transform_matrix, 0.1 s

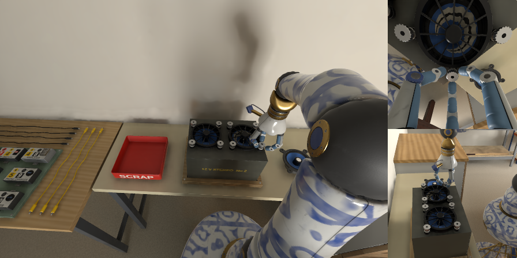R 426 -84 214, 0 0 -100, 28 -96 0, 30, tips 0 -23 146, 20 11 147, -20 11 147. Base. Camera 20 155 711, 69 4 -73, 5 -100 0
matrix: 0.960 0.280 0.002 0.426 0.280 -0.960 0.004 -0.084 0.003 -0.003 -1.000 0.214; gripper: 0.030; thumb: 0.000 -0.023 0.146; index: 0.020 0.011 0.147; middle: -0.020 0.011 0.147
base: 0.000 0.000 0.000

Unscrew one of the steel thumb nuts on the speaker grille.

matrix: 0.969 -0.246 0.004 0.426 -0.246 -0.969 0.002 -0.084 0.003 -0.003 -1.000 0.214; index: 0.020 0.011 0.146; middle: -0.020 0.011 0.146
